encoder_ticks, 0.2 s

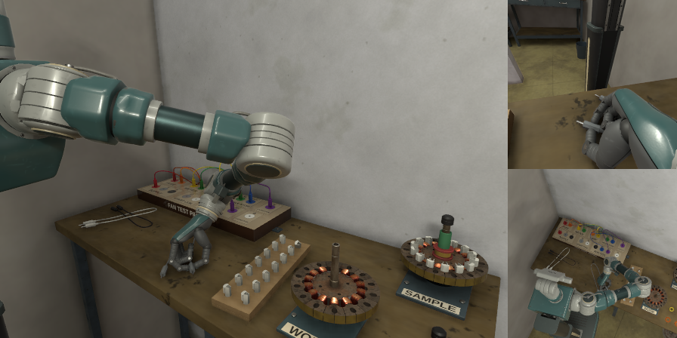R joints 66 57 -105 106 107 -86 -82, 255 -232 -2, -35 -37 -86, -73 69 0, 2, tips 18 34 106, 18 57 107, 6 44 70, -10 40 62, -21 39 56. Torso joints 759. Base. Camera -244 -690 439, 84 47 -28, 48 -88 -3
2799,2697,851,3250,3264,1074,1115,2,18,34,106,18,57,107,6,44,70,-10,40,62,-21,39,56,759,0,0,2048

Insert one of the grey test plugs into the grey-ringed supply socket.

2807,2706,856,3266,3269,1065,1124,0,18,36,105,19,54,106,6,44,67,-10,40,60,-21,40,54,759,0,0,2048
